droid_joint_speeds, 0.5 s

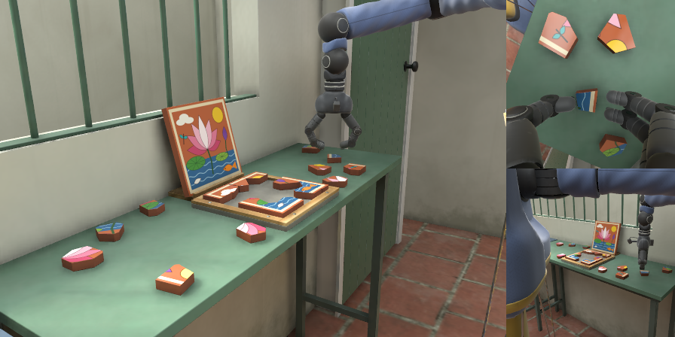R joints 96 99 -109 126 -79 -9 128, 402 -624 847, 1 1 -100, 98 -20 1, 45, tips 0 -35 159, 15 33 160, -15 33 160. Torso joints 704. Base. Camera 753 711 1189, -7 -96 -28, -100 8 -2

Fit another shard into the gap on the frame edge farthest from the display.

[-0.12, 0.04, 0.10, -0.01, 0.04, 0.00, -0.01, 0.70, 0.000, 0.000, 0.000, 0.000, 0.000, 0.000, 0.000, 0.000, 0.000, -0.002, 0.000, 0.000, 0.000]
